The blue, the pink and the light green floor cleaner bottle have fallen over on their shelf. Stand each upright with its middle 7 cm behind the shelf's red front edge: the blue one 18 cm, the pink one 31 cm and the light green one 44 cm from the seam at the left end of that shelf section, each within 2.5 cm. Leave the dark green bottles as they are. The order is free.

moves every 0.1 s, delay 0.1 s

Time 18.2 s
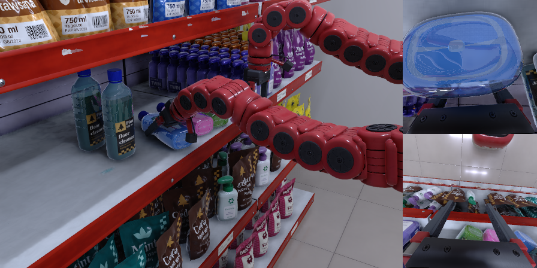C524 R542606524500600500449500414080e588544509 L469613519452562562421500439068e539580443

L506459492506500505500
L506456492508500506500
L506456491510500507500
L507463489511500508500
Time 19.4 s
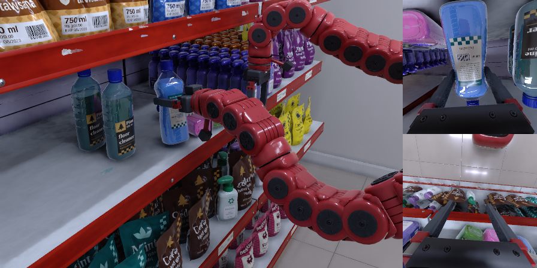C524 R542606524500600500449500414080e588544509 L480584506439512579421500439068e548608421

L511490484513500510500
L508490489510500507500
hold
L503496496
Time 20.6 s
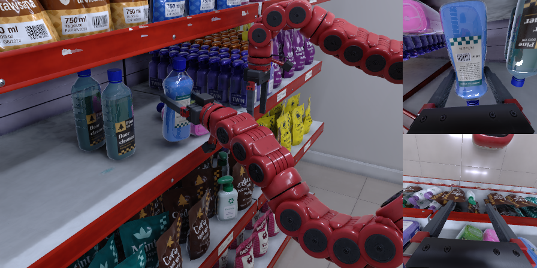C524 R542606524500600500449500414080e588544509 L483581500439492579421500439068e551616415

L482498468500496500500e489500478
L477498459500495499500e487499472
L472498450499493499500e486499468
L468498444499492499500
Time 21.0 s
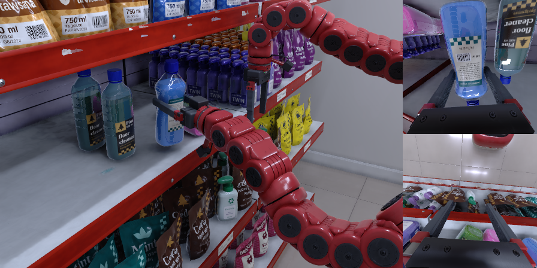C524 R542606524500600500449500414080e588544509 L478581492436493577423500436068e548616409

L465498440499492499500
L464498439499492499500
L463498438499492499500
L463499439499492499500
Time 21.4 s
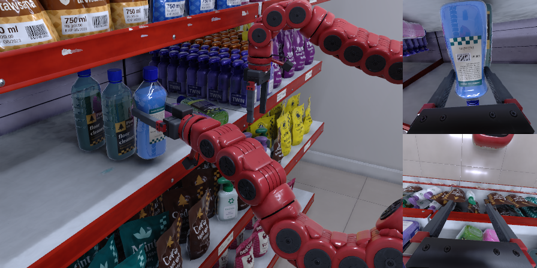C524 R542606523500600500449500414080e588544509 L467581473430495571429500429068e543615397

L463499439499491500500
L463499439499491500500
L463499440499491499500
L463499440500492499500
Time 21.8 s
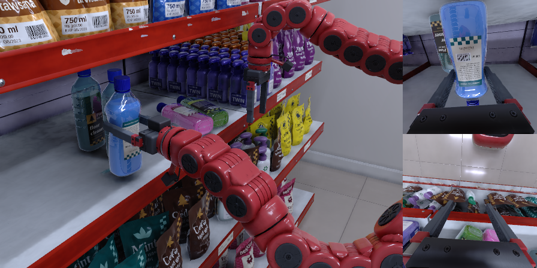C524 R542606523500600500449500414080e588544509 L453582450422497563437499422068e538613382

L463499441500492499500
L465499444500492499500
L469498450499493499500
L474498458499494499500
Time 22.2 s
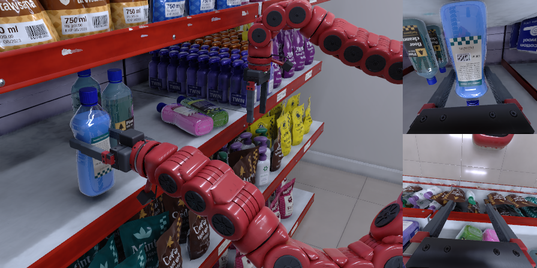C524 R542606523500600500449500414080e588544509 L441582433418498557443500418068e535611375

L480499468499495499500
L487499478
L493497487500498500500
hold
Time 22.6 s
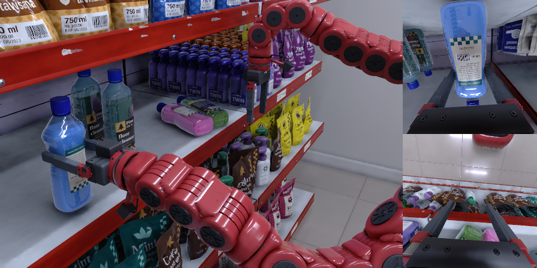C524 R542606523500600500449500414080e588544509 L433583421414500552448500414068e532609370

hold
hold
hold
hold
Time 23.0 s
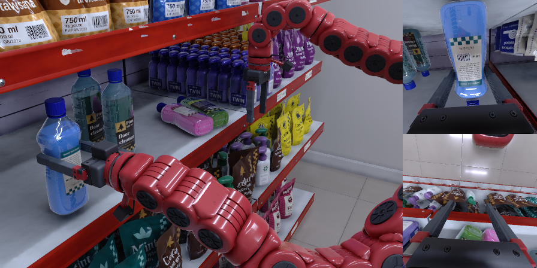C524 R542606523500600500449500414080e588544509 L432583420414500551449500414068e532609370

hold
L502497500
hold
hold
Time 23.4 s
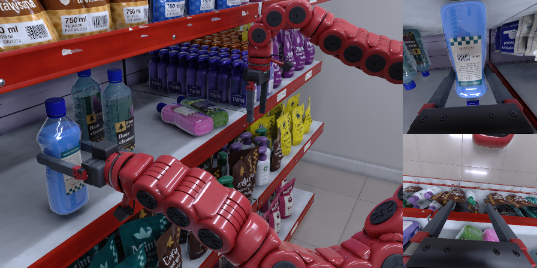C524 R542606523500600500449500414080e588544509 L432583420414500551449500414068e532609370

L502503500500500500490
L501508500
L501510499
L501508499500499500512
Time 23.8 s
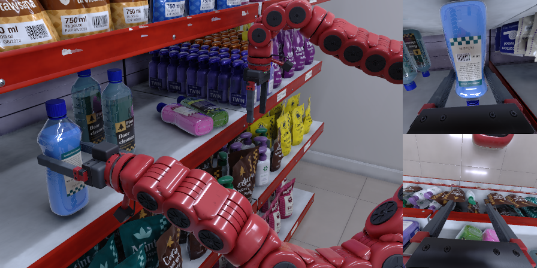C524 R542606523500600500449500414080e588544509 L432585420414501551449500414068e532610370

L501504499
hold
L501499500500500500500
hold
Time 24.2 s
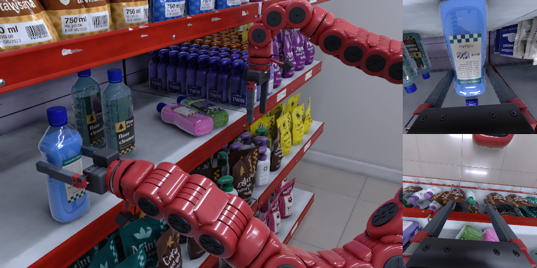C524 R542606523500600500449500414080e588544509 L433586420414501550450500414080e533611370

hold
hold
hold
hold
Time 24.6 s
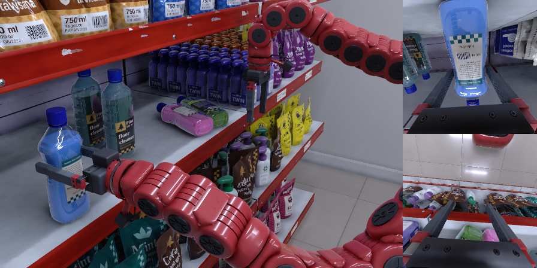C524 R542606523500600500449500414080e588544509 L432587420414501551449500414080e532611370

hold
L501499499
hold
hold
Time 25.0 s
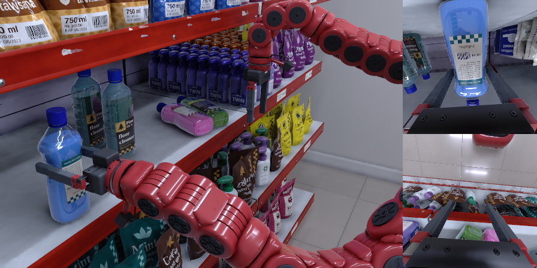C524 R542606523500600500449500414080e588544509 L432587420414501551449500414080e532611370

R496498501501501503500 L505499497
R489496503503502506500 L510499494
R477492505506504512500 L519499489
R469488506509505516500 L527498484
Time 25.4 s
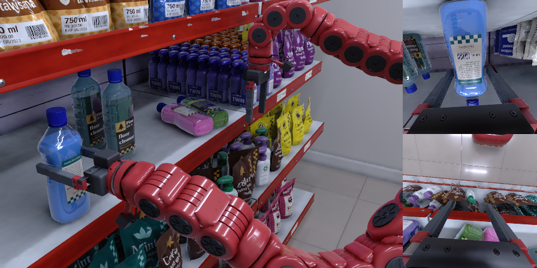C524 R539606524497600502448499415080e589545509 L434587418414501550450500414080e534612368

R463484506511507519500 L536498478
R461482506512508521500e501516484 L540498472500500500500e528506463
R460482506513510520500 L540499466500499500500
R458484506514510520500 L533500461500497500500
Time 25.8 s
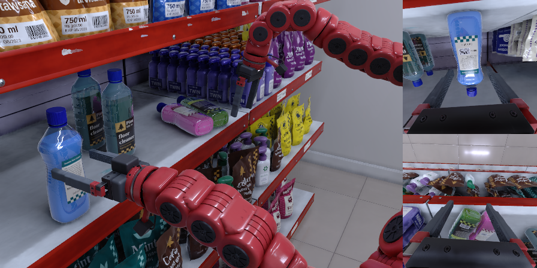C524 R529602526480597513442499418080e590546506 L443587412413501550450500413080e540614360

R457486509515511519500e480534467 L519499458500495500500
R455489510516511518500e471544459 L507499460500494500500
R452493511517512517500e466544456 L498498467500494500500
R449497513518512517500e466538460 L496499476500495500500
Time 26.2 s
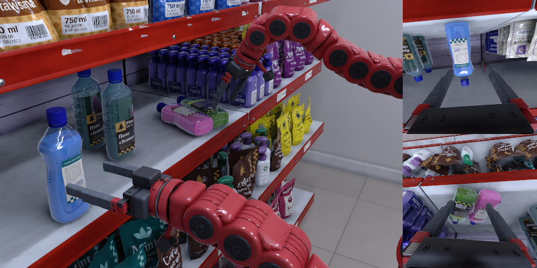C524 R515597528462588530434498425080e585555497 L452587399411501545455500411080e549615350

R447499514519511516500e464535463 L498498487
R447500515519510515500e462533467
R451503514519510514500
R456504513517510512500
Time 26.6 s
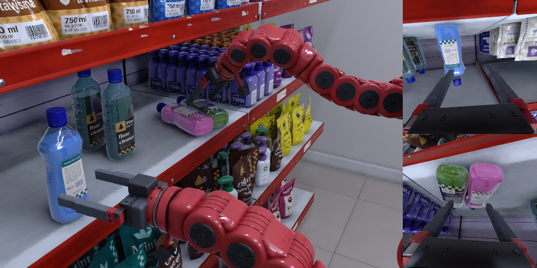C524 R495597534453570554424499435080e570569483 L450587393409501542458500409080e550614347

R466503509514507510500
R477500507510505507500
R488500503
R496500502503501502500
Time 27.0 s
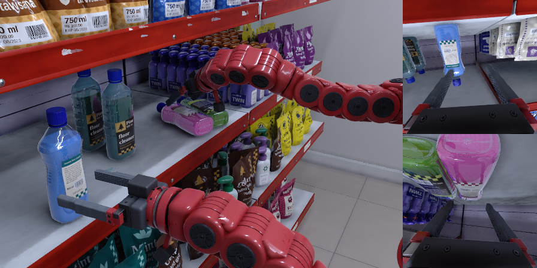C524 R484598537452557567419500441080e564571479 L450587393409501542458500409080e550614347

R500500501
hold
hold
hold
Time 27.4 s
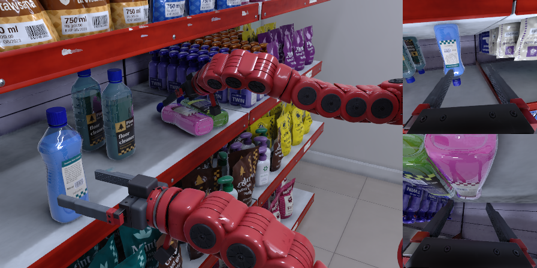C524 R483598537451555568419500442080e563572478 L450587393409501542458500409080e550614347

hold
hold
R502498501
L502498501
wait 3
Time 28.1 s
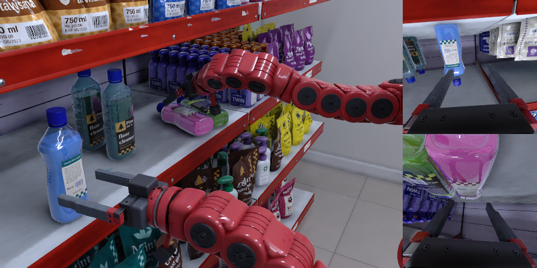C524 R483598537451554568419500442080e563572478 L450587394409501542458500409080e550614347

R501501502499498500500
R500503504498496499500
R499509506497494498500
R498515506496494498500
R498520505496495498500
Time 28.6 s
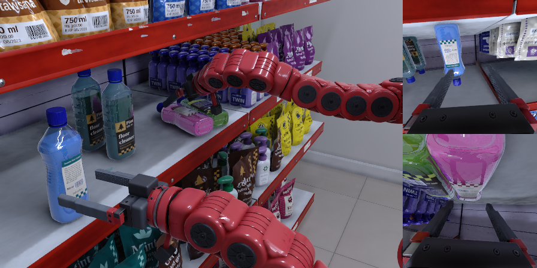C524 R482601539449557564422500438080e565572482 L450587393409501542458500409080e550614347

R499524504496497498500
R500525502497498498500
R500524501498499498500
R501521501498499498500
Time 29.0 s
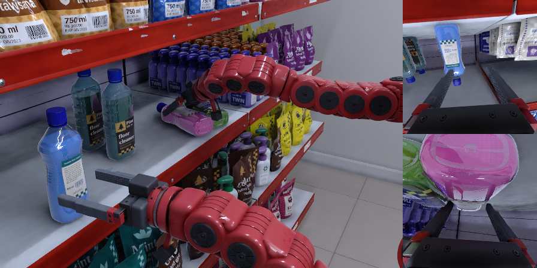C524 R481608540449560561423500436080e565573484 L450587393409501542458500409080e550614347

R501519501
R501515501498500499500
R501512500
R501506500
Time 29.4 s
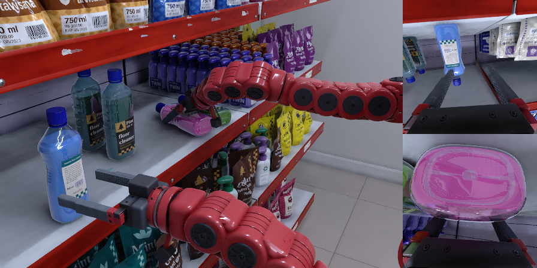C524 R481614540450562560424500436080e564575485 L450587393409501542458500409080e550614347

hold
hold
R502499500500500500492 L501498500
R501499500
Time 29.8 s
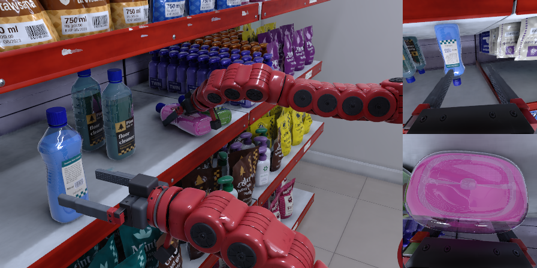C524 R481615540450563560424500436080e564576485 L450587393409501542458500409080e550614347

hold
hold
R501499500500500500492
hold
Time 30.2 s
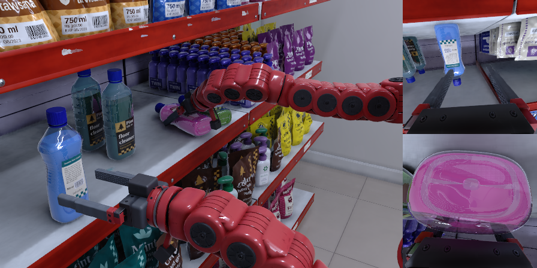C524 R481615540450563559424500436069e564576485 L450587394409501542458500409080e550614347

R502499500500500500492
hold
R502499500500500500492
hold
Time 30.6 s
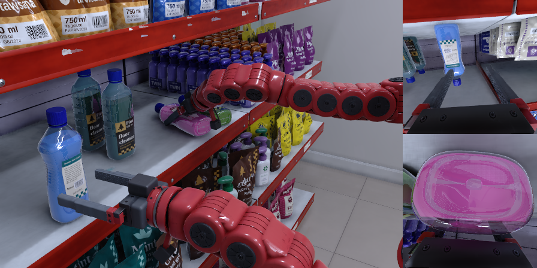C524 R481615540450563559424500436068e564576485 L450587394409501542458500409080e550614347

hold
R502493499
R503486498501500501500
R505474496503500503500
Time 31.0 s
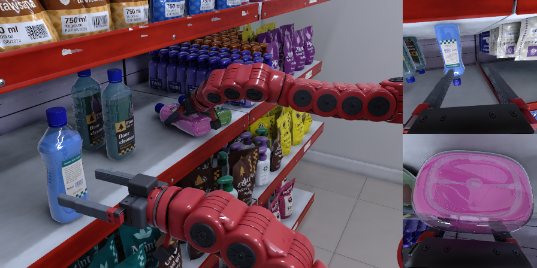C524 R481615540450563559423500436068e564575485 L450587394409501542458500409080e550614347

R506464494505500504500e507496493
R507457493506500506500e509498490
R507455493507500506500
R508457492509500507500
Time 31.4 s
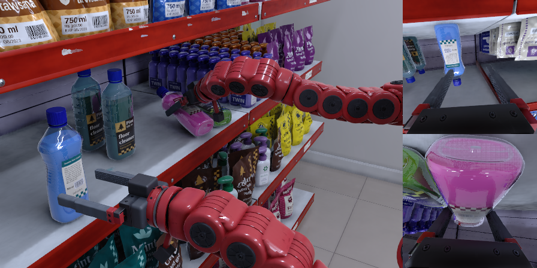C524 R483605538447558562424500435068e566575483 L450587394409501542458500409080e550614347

R508459491511500509500
R509465488513500511500e507526466
R511468487515500513500e506536457
R515475484516501514500e507544448
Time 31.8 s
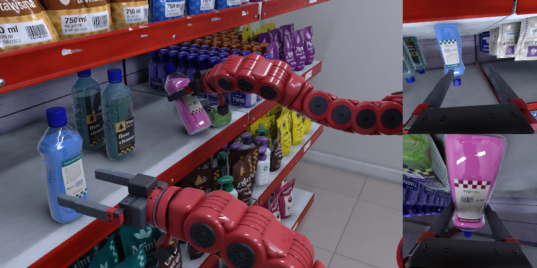C524 R485593535441545568424500435068e569579476 L450587394409501542458500409080e550614347

R518479483518501515500
R520479481519501516500
R520478478520501516500
R519478475520500517500
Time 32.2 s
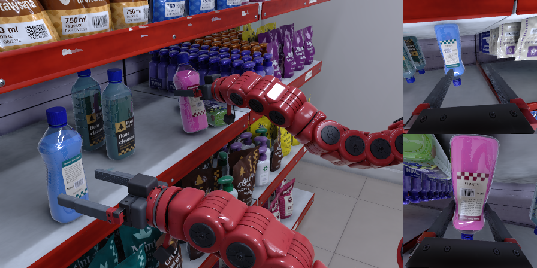C524 R491586529436517575424499435067e574597455 L450587394409501542458500409080e550614347

R514481468519499516500
R499487456514496512500
R484490446509494508500
R470494438504491504500
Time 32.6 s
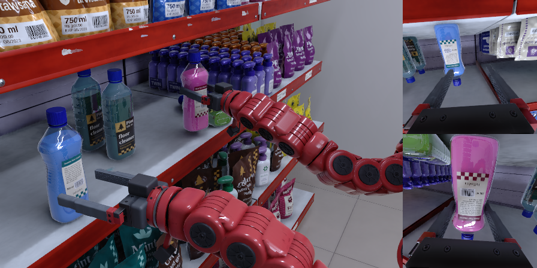C524 R493582519433496575425500433067e578607447 L450587394409501542458500409080e550614347

R465496436502490502500
R463497436500489500500
R463496437500489500500
R462495437500489500500
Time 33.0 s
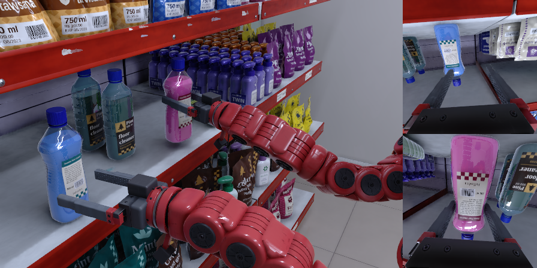C524 R482582498426493567433500426067e576609439 L450587393409501542458500409080e550614347

R462496437500489499500
R462497437499489499500
R462497438499489499500
R461496437499489499500
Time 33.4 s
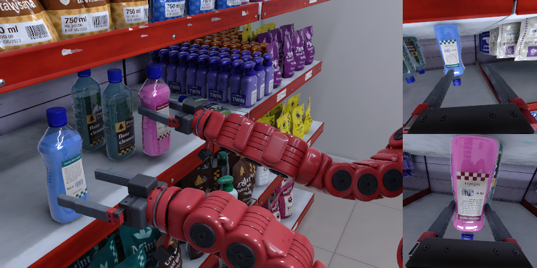C524 R468581477419494558442500418067e571606434 L450587393409501542458500409080e550614347

R462497439500489499500e478477490
R464495442500490499500e479473490
R468497449500491499500e480473492
R476495460500493499500
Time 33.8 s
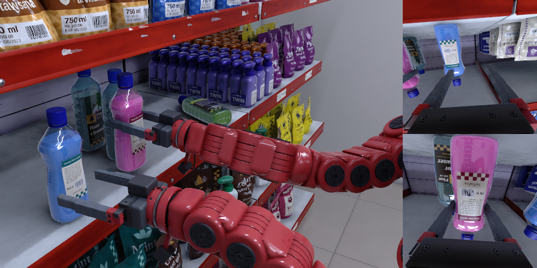C524 R454581455412496547453500412067e563597428 L450587393409501541459500409080e550614347

R484496473499495500500
R492497485
R497497494500498500500
hold
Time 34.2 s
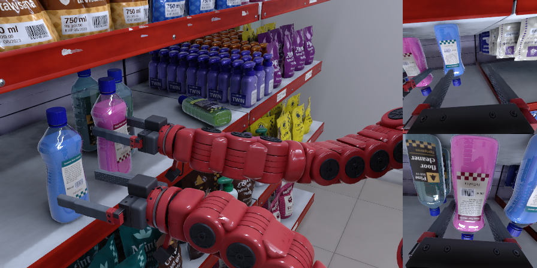C524 R449581448410496544456499410067e560593427 L450587393409501542458500409080e550614347

hold
hold
hold
hold
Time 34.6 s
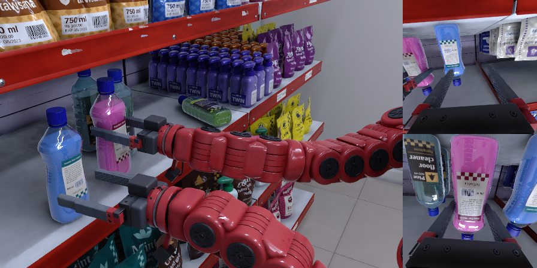C524 R449581448410497543457500410067e560593427 L450587394409501542458500409080e550614347

R502496500
R502495499
hold
hold
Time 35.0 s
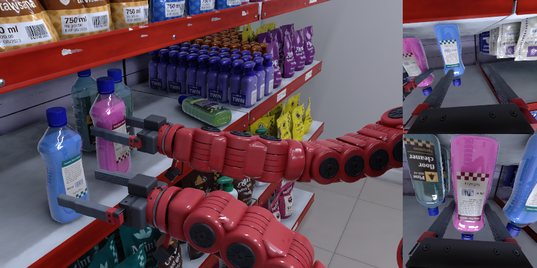C524 R449581447410496543457500410067e560592427 L450587394409501542458500409080e550614347

hold
R502500500500500501490
R502504500
R502510500
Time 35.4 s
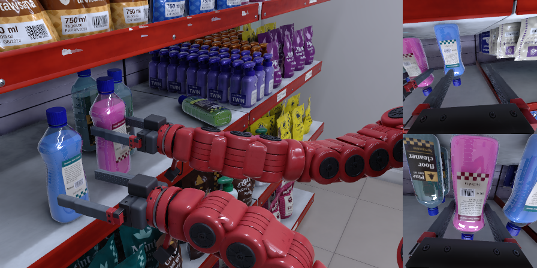C524 R449581447410496543457500410067e560592427 L450587393409501542458500409080e550614347

R502513500500500501500
R502512501
R502509500500500501513
R502504501
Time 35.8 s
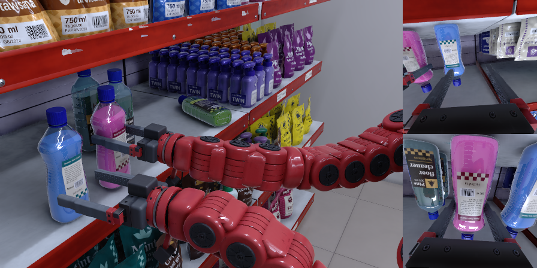C524 R449586447410496543457500410067e560596426 L450587394409501542458500409080e550614347

hold
hold
hold
hold
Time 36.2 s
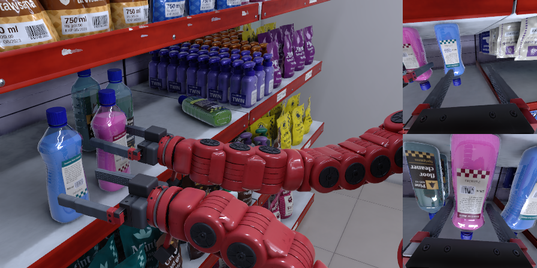C524 R449587447410495543457500410080e560596426 L450587393409501542458500409080e550614347

R502499501
R503499500
R511498496500500499500
R521499492499500498500
